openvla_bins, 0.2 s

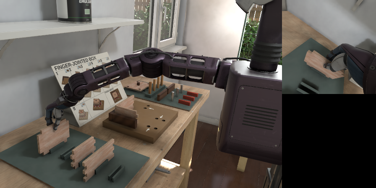R -322 119 857, -14 97 21, -88 -22 43, 4, tips 13 31 105, 19 47 105, 5 47 106, -8 33 52, -18 33 47. Base. Camera 549, 5 -93 -37

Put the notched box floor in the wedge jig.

131 100 119 128 128 128 0 128 128 128 128 127 128 128 128 128 128 128 128 128 128 128 128 128 128
